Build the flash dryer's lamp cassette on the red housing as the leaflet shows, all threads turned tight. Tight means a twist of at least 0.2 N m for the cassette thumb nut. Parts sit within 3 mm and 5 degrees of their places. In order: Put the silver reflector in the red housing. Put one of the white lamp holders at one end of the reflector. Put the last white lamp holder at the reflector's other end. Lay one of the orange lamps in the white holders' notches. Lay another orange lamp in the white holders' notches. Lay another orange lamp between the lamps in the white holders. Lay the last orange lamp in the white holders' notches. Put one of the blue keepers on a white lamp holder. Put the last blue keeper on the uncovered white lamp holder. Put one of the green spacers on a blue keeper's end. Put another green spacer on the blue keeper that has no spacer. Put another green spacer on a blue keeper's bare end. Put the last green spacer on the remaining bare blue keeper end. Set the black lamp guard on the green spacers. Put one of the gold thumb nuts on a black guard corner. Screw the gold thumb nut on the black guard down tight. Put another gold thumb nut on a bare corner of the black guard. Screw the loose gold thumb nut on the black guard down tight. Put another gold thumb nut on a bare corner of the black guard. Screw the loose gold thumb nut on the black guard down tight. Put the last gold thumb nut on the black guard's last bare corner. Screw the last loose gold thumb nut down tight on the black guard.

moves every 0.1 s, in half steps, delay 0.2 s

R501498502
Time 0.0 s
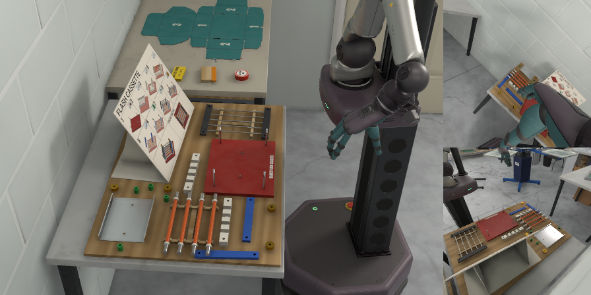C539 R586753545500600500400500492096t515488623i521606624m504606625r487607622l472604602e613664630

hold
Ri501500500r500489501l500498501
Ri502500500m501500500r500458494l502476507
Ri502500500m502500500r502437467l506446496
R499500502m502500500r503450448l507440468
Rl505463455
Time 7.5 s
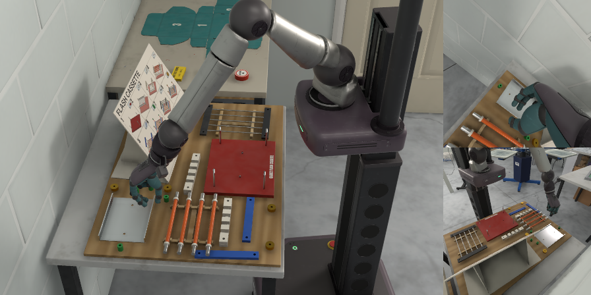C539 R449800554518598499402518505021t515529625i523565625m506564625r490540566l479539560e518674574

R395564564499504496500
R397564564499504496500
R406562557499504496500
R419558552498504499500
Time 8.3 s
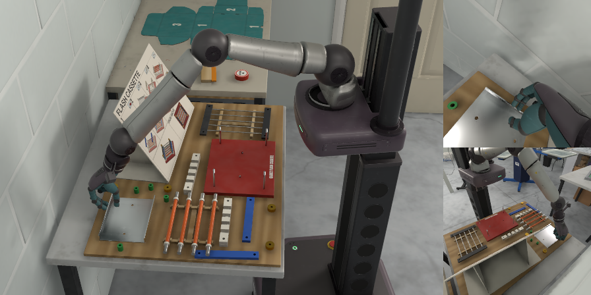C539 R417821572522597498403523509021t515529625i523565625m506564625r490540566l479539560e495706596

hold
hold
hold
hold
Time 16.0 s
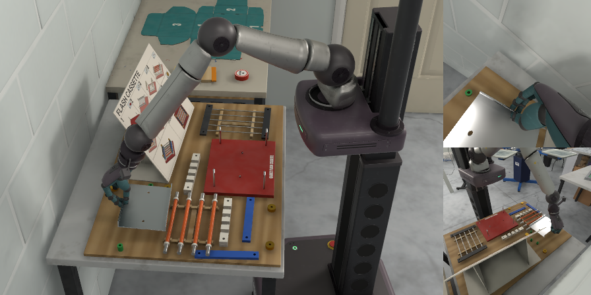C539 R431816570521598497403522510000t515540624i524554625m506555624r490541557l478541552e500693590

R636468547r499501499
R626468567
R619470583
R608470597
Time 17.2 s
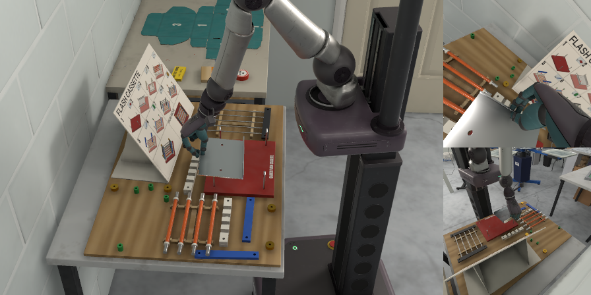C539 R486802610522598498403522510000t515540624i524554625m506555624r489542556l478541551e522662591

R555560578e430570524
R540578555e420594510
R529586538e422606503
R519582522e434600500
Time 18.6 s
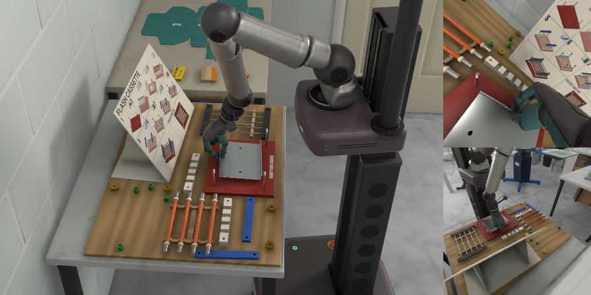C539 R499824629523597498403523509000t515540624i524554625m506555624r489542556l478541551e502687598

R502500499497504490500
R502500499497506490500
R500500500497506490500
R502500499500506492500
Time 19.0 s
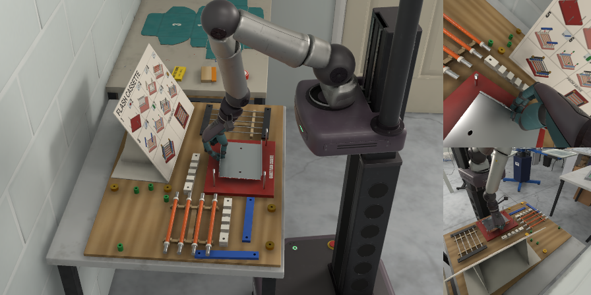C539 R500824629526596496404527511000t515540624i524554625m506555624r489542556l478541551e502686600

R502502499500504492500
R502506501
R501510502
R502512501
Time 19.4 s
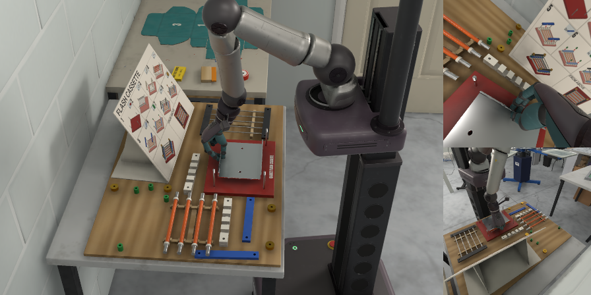C539 R500824629531595495406532514000t515540624i524554625m506555624r489542556l478541551e503684602

R502514499
R502514499
R502514499
R502512499
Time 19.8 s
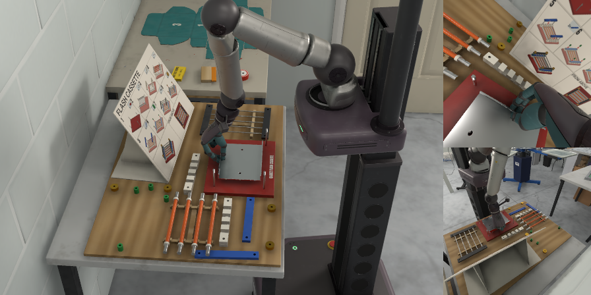C539 R500826629532595494407533514000t515540624i524554625m506555624r489542556l478541551e502686603

R502510501
R502508501
hold
hold
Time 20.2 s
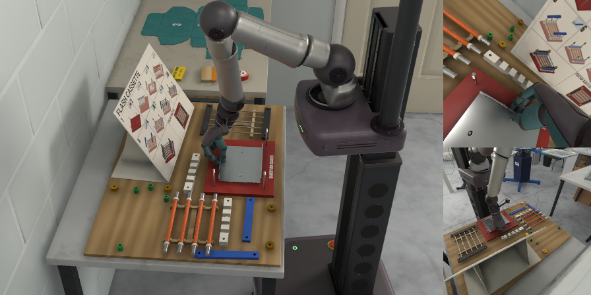C539 R500828629532594494407533514000t515540624i524554625m506555624r489542556l478541551e501688602

R502498501t503513495i499494498r500501500
hold
hold
hold
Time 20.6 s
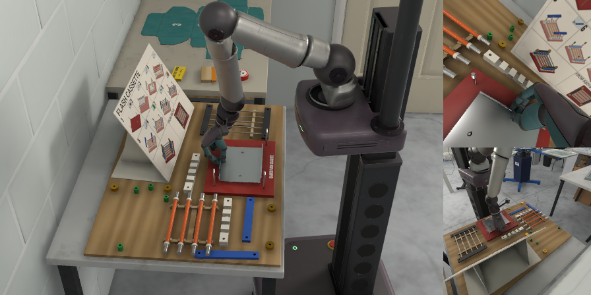C539 R500829629532595494407533514000t515539624i524553625m506554624r490543556l478541551e500689602

hold
hold
R502490499
R502480499
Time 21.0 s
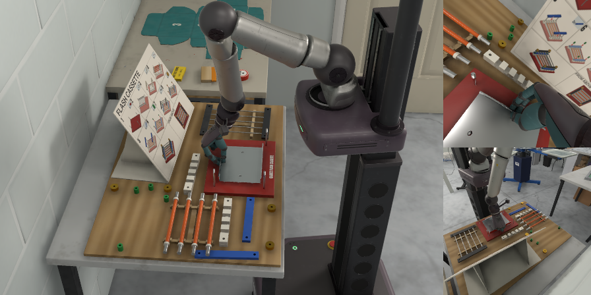C539 R500828629532595494407533514000t515540624i524553625m506554624r490543556l478541551e501688602

R502472499
R502470501
hold
hold
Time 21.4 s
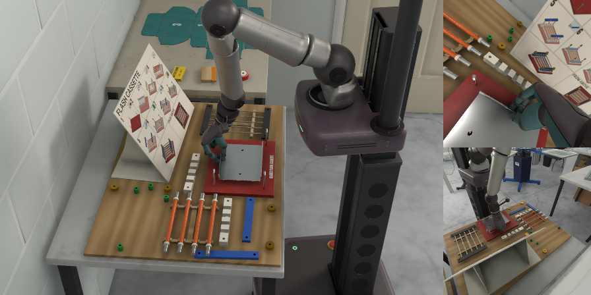C539 R500825629532595494407532514000t515540624i524554625m506555624r490543556l478541551e502686603

hold
hold
hold
hold
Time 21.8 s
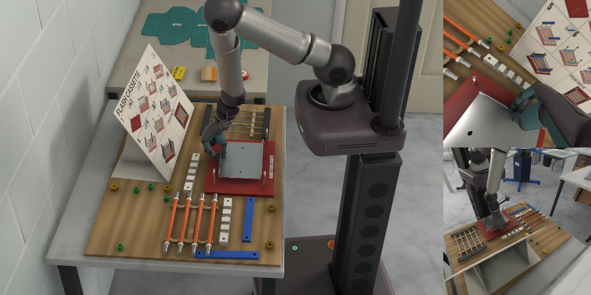C539 R500824629532595494407533514000t515540624i524554625m506555624r490543556l478541551e503683603

R500498500498500501500
hold
R500502500
R502506501
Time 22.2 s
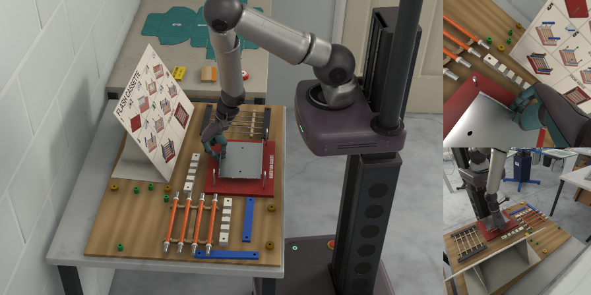C539 R500824629532595494407533514000t515540624i524554625m506555624r490543556l478541551e503683603

R502512501
R502514501
R502514499
R502514499
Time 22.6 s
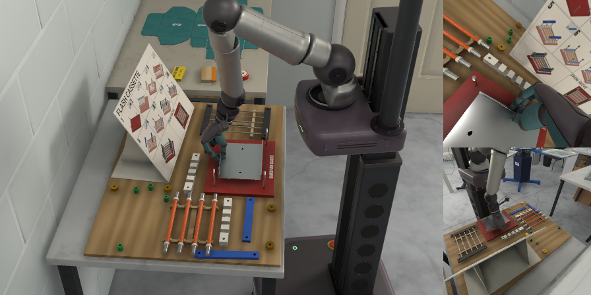C539 R500825629532595494406533514000t515540624i524554625m506555624r490543556l478541551e503684604

R502514499
R502512501
R502510501
hold
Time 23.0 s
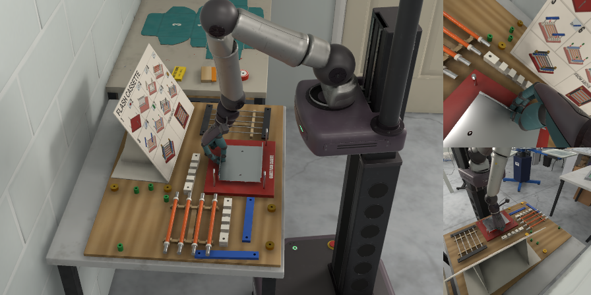C539 R500828629532595494407533514000t515540624i524554625m506555624r490543556l478541551e501687603

hold
R502502499
hold
hold
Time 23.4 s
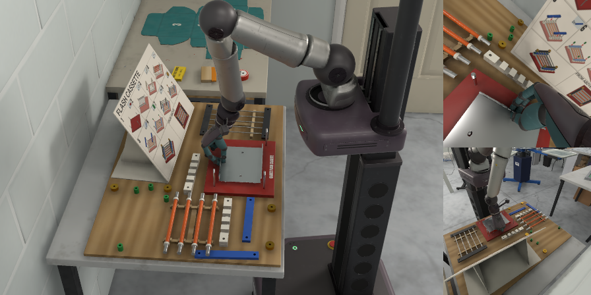C539 R500828629532595494406532514000t515539624i524553625m506554624r490543556l478541551e501688603

R502498501
hold
hold
hold
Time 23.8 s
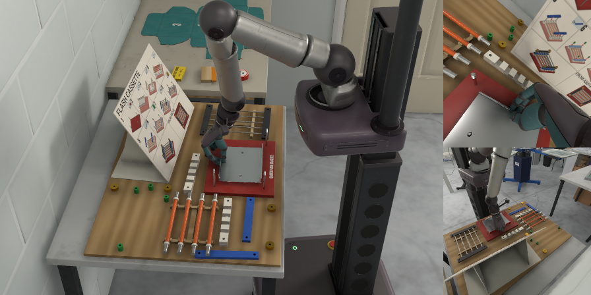C539 R500828629532595494406532514000t515539624i524553625m506554624r490543556l478541551e501688603

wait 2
R500500500t501507498i499497499m500498499
Rt499500500i500499500m500499500
Rt500498500i500502500m500502500
Rt500497500i500505500m500505500
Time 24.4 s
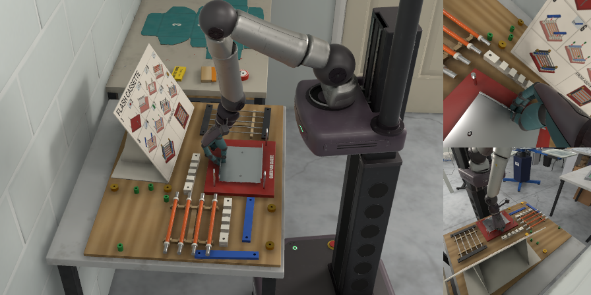C539 R500828629532595494406532514000t515539624i524553625m506554624r490543556l478541551e501688603

Rt501497499i500506500m500505500
Rm500502500
Rt500499500i501504501
Ri501504501
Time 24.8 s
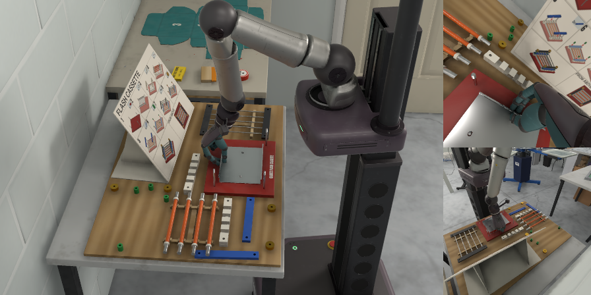C539 R500829629532595494407533514007t515535624i524555625m506559624r490543556l478541551e501688603

R502490501i501504501
R502476501i501505501
R497458497501500504500i501504501
R485442492501500510500t500499500i500501500m500501501r500500503l500499504
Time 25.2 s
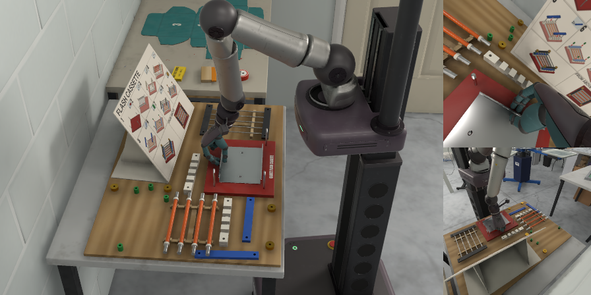C539 R500828629532595494407533514010t515534624i524559625m506559624r490543556l478541551e501688604

R463442479503500520500i499500500m500502501r500498506l500499503
R437458468506500529500r500499504l501498506
R419480456508500535500t500499500r500498505l501499504
R410496452509498539500r500499504l500500503
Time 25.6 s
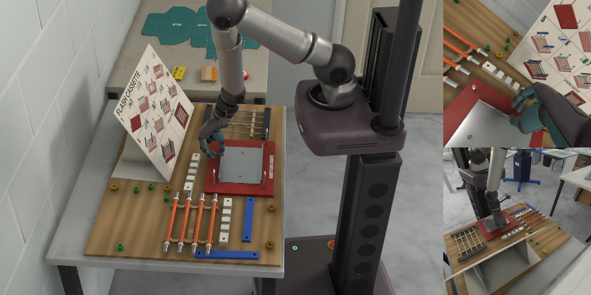C539 R496819627525597495404526515012t515534624i524561626m506560625r490542560l478540554e505680602

R420508458508498535500r500498503l500500502e491554409
R442518470505500526500r500500502
R464518483502500516500
Rr500500501l501500501
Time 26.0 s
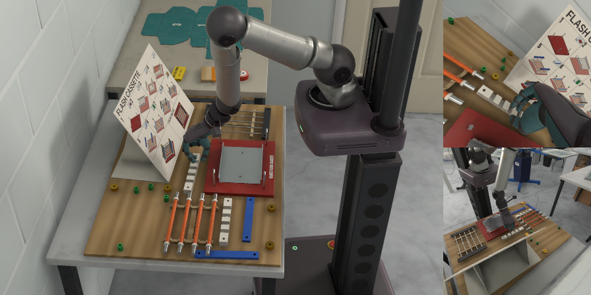C539 R481819620505600499401505514013t515533624i524561626m506560625r490540565l478539558e505684587

hold
hold
hold
R501508502t500494500i500506500m500507500
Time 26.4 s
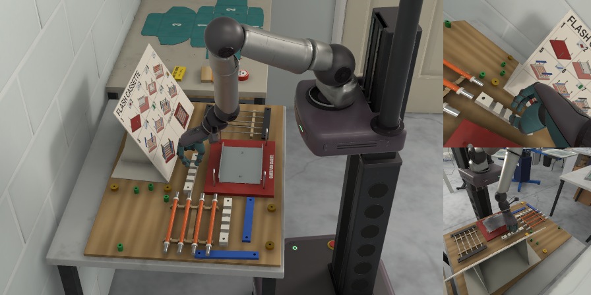C539 R477821618500600500401500515013t515533624i524561626m506560625r490540566l479539560e504689582

R499516502t500490500i500510500m500510500
R499522502501500502500m500509500
R501522502
R501522502i500501500
R501522502
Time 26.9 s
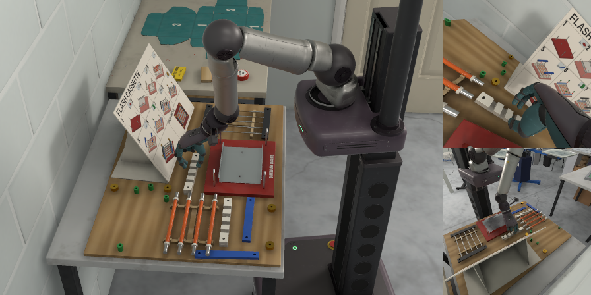C539 R477823618500600500401500515030t515525624i524570626m506569625r490540566l479539560e503691582

R501524502
R501526502
R502528501
R502530501
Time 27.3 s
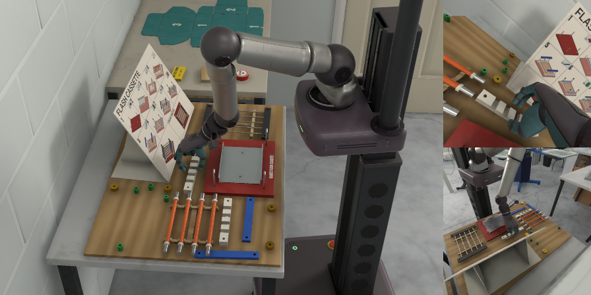C539 R476827618500600500401500514033t515523624i524571626m506571625r490540566l479539560e501696581

R502522501
hold
hold
hold
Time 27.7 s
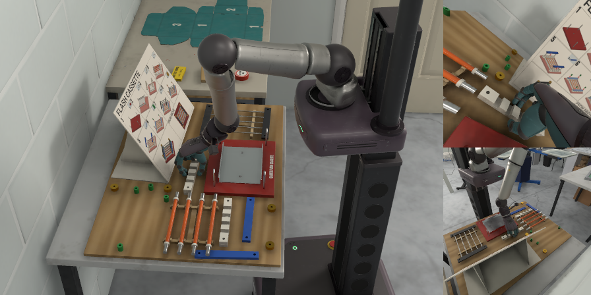C539 R477832618500600500401500515033t515523624i524571626m506571625r490540566l479539560e500701581

hold
Rt500505500i500494500m500495500
hold
Ri500494500m500495500
Rt500504500i500494500m500495500
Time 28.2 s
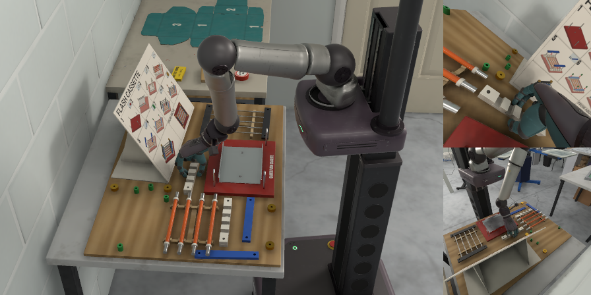C539 R477832618500600500401500515028t515525624i524568626m506568625r490540566l479539560e499701581

Ri500494500m500495500
Rt500499500i500499499m500495500
Rt501508498i499495498m500497499r500500499l500500499
Rt502518495i498492497m500495497r500500497l500500497
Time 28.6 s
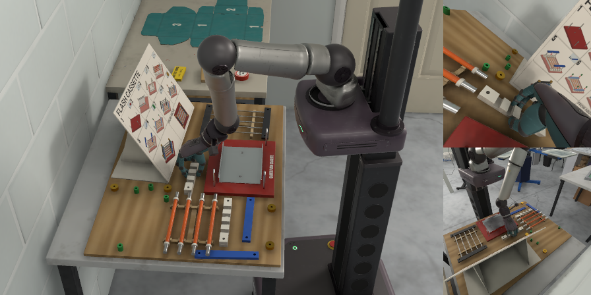C539 R476832618499600500401499515022t515527625i524563626m506563626r490540566l479539560e499701581

Rt502525492i498489497m499492496
Rm499491496r500500497l501500497
Ri498488496r500500497
Rm500490496l501501498
R501490502r500500497l500501498
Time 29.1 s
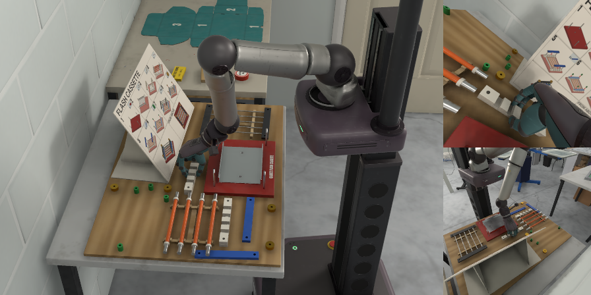C539 R477832618500600500401500515019t515529624i524562626m506563625r490540563l479539557e499701581

R501474502
R502454506500494500500r500501497l500500498e514456506
R505438511500482500500e516442520
R506434521500472500500r500501498l500501498
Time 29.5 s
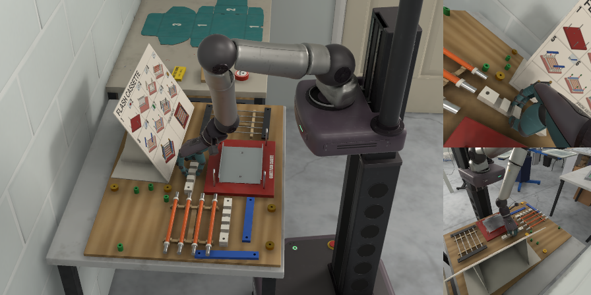C539 R476831618500600500401500514019t515529624i523562625m507563625r490540559l479540554e500700581

R507442531500464500500
R508456545500458500500
R513464554500456500500r500501499l500501499
R520468565500454500500
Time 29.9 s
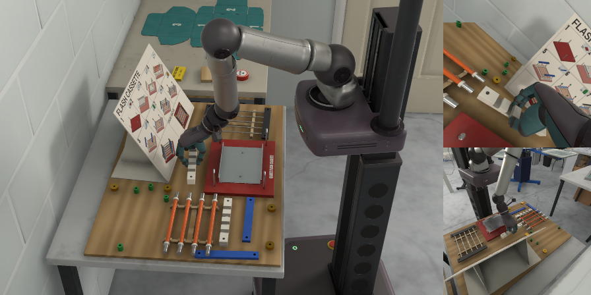C539 R477821621500600500400500501019t515529624i523562625m507563625r490541557l478541552e502691586

R531468568498454501500
R541470565498456499500r499502499
R547474557498458499500e497500555
R548476547500460500500
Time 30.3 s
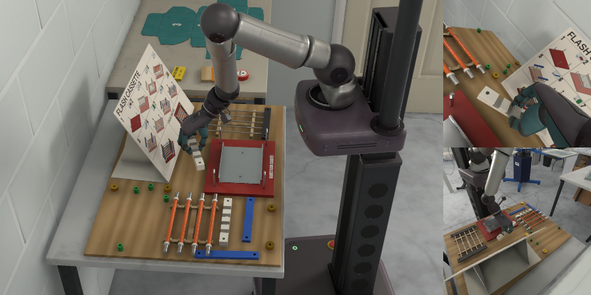C539 R479816631499600501403499475019t515529624i523562625m507563625r490542556l478542551e501687599

R548478539500458500500
R551478534500456500500
R555478533499454498500
R558476530499454498500
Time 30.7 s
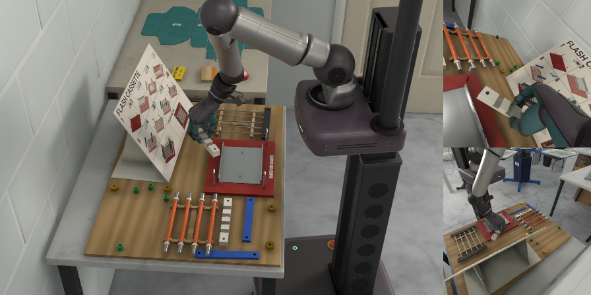C539 R487812639499600500412499452019t515529624i523562625m507563625r490543556l478542551e501687608

R562476530500454500500
R564476528500456500500
R566478527500456500500
R563480526499454498500
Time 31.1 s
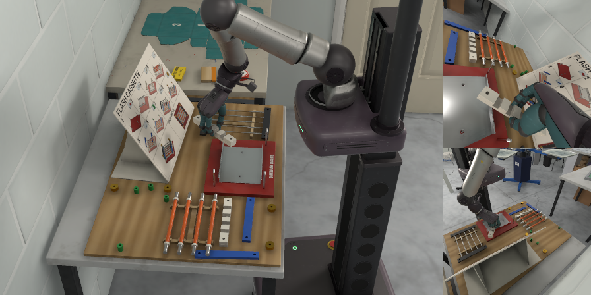C539 R496808644500600500428500431019t515529624i523562625m507563625r490543556l478542551e501688614

R561482525499454498500
R556486522498454501500
R549490520498454501500e494516514
R549498520500456500500
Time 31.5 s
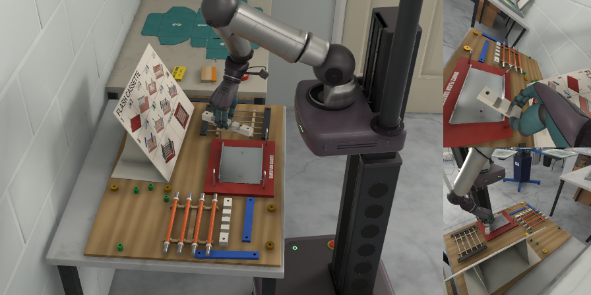C539 R507805649500600500448500414019t515529624i523562625m507563625r490543556l478542551e502688619

R549506520500458500500
R544516517500460500500
R535526513500464500500
R521526509500472500500
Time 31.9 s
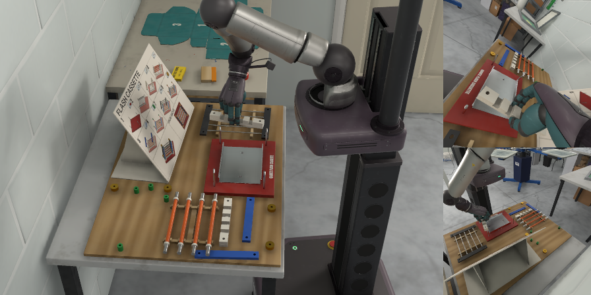C539 R515804652500600500472500404019t515529624i523562625m507563625r490543556l478542551e501691621

R511518503
hold
hold
hold
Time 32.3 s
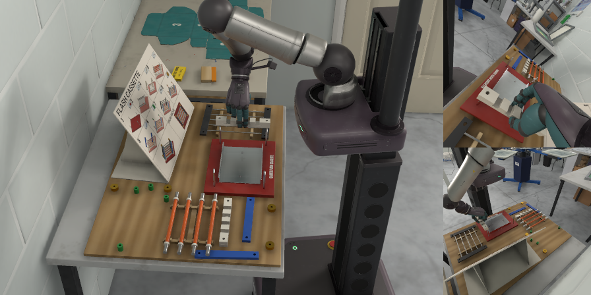C539 R519808654500600499489499401019t515529624i523562625m507563625r490543556l478542551e499696624

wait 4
Rt504523492m499489495
hold
hold
R501500498499500498500
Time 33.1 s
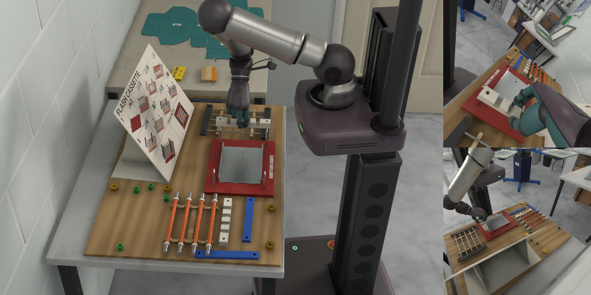C539 R519809654500600499490499401019t515529624i523562625m506563625r490543556l478542551e499696623

R502500493499502496500
R502500493499504496500
R503500495
R501504498
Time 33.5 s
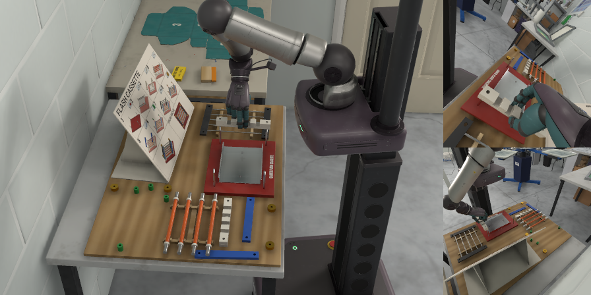C539 R519809653501600499489499401019t516529624i523562625m506562625r490543556l478542551e499696623

R502508499
R502512499
R502512499
R502512499t502523493i499489497m499490496
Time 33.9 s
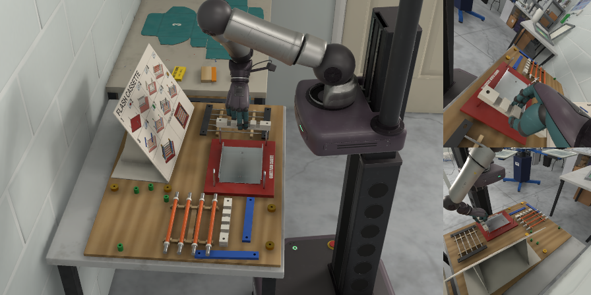C539 R519810653502600499488499401019t516529624i523562625m506562625r490543556l478542551e499697623

R502498499
hold
hold
hold
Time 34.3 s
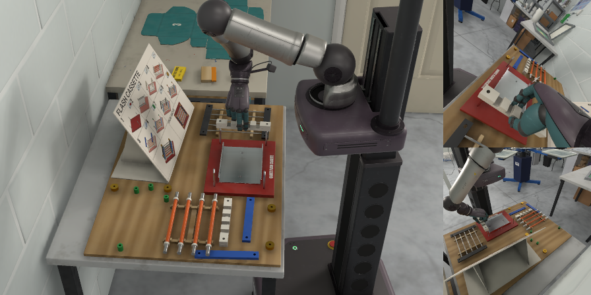C539 R519810653502600499488499401019t516529624i524563626m506563625r490543556l478542551e498697624

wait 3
R502496499
R502490499
R502488499t501522492
hold
hold
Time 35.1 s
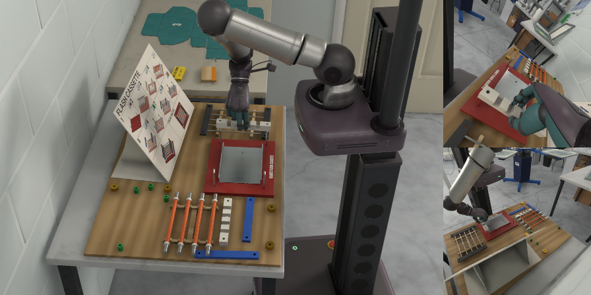C539 R519810653502600499488499401019t516529624i524563626m506563625r490543556l478542551e499697623

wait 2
R501498502500498500500
R501498502498498499500
R501500502497498497500
R501506502
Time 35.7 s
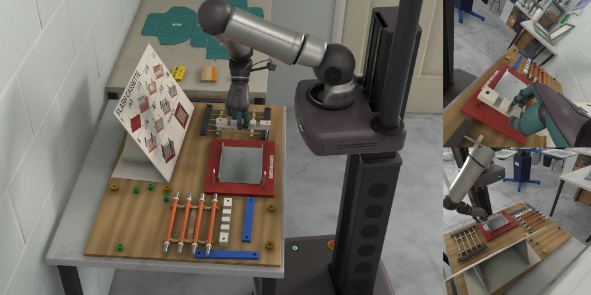C539 R519809653502600499488499401019t515529624i524563626m506563625r490543556l478542551e499696623

R502510499
R502512499
R502514499
R502514499
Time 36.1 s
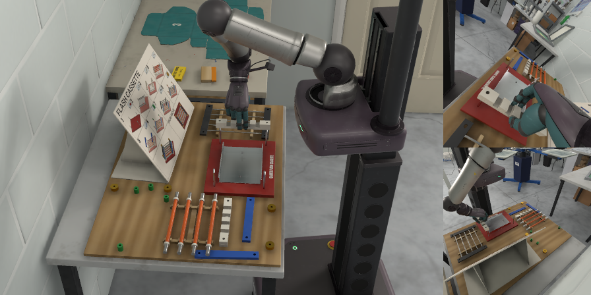C539 R519810653503600498489498401019t515529624i524563626m506563625r490543556l478542551e498698624

R502514499
R502512499
R502512499
R502512499
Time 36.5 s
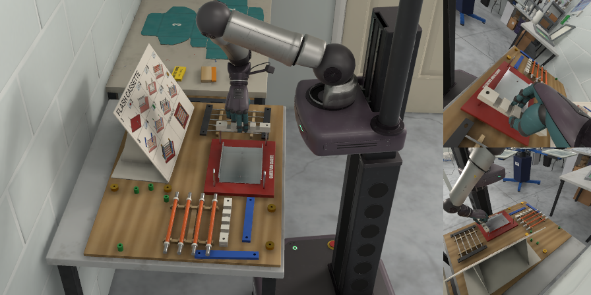C539 R519813653503600498489498401019t515529624i524563626m506563625r490543556l478542551e498700624

R502512499
R502512499
R502512499
R502514499
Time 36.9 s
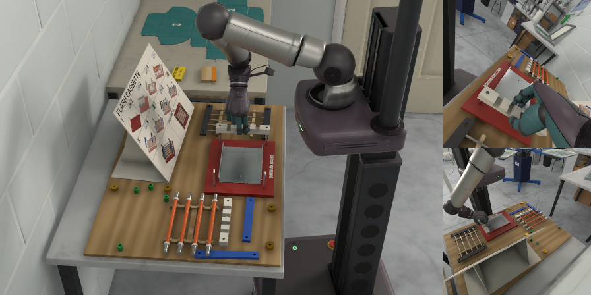C539 R519815653503600498489498401019t515529624i524563626m506563625r490543556l478542551e497701625

R502514499
R502514499
R502512499
R502512499
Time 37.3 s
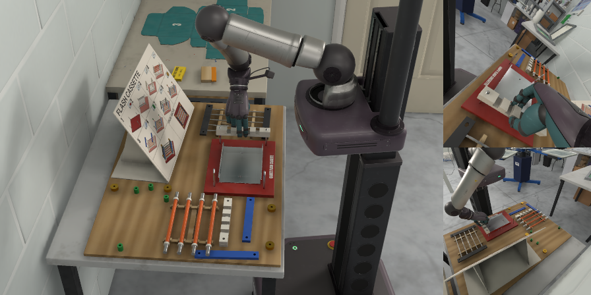C539 R519818653503600498489498401019t515529624i524563626m506563625r490543556l478542551e497703626

R502512499
R502512499
R502512499
R502512499
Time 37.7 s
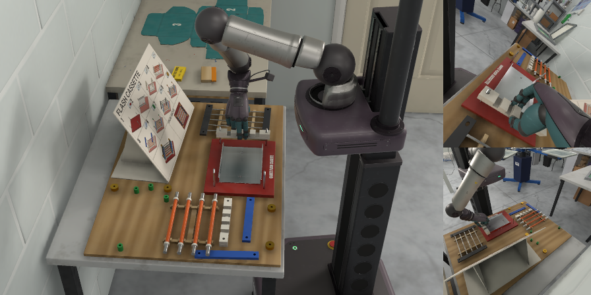C539 R519820653503600498489498401019t515529624i524563626m506563625r490543556l478542551e497705627

R502514499
R500514500
R500512500
R502512499
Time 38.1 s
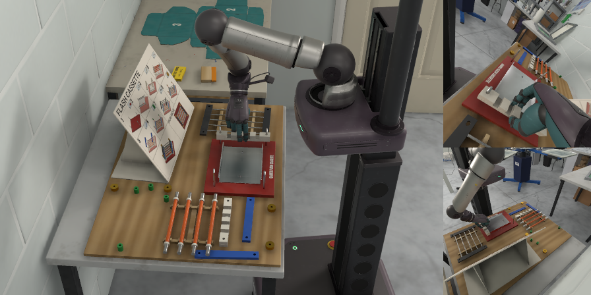C539 R519822653503600498489498401019t515529624i524563626m506563625r490543556l478542551e496707628

R502512499
R502514499
R502514499
R500514500
